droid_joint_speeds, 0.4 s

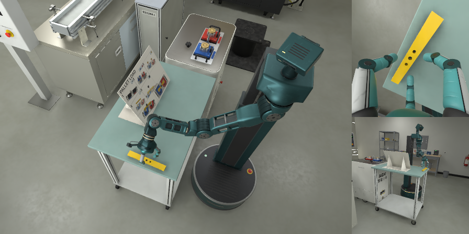R joints 70 48 62 43 -88 120, 365 -507 906, 13 -1 -99, -99 5 -13, 66, tips 0 -41 152, 36 21 153, -36 21 152. Torso joints 636. Base. Camera 836 -226 2128, -53 -15 -83, -35 94 5

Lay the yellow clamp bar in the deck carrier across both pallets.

[0.01, -0.02, -0.09, 0.02, 0.06, -0.09, 0.60, 0.000, 0.011, -0.003, -0.012, -0.007, -0.003, 0.013, -0.009, -0.003, 0.000, 0.000, 0.000, 0.000]
